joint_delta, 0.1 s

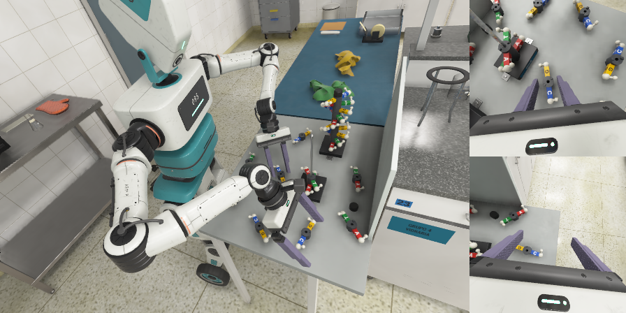R joints 91 60 -96 113 -122 72 70, 552 -292 112, 52 -9 -85, -17 -99 0, 128. L joints 83 38 -103 121 -118 51 29, 408 11 31, 23 -45 -87, -89 -46 0, 49. Torso joints 382. Base. Camera 575 -639 780, -34 65 -68, 94 29 -20

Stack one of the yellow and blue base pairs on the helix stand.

L484491496489480493505500 B500500500
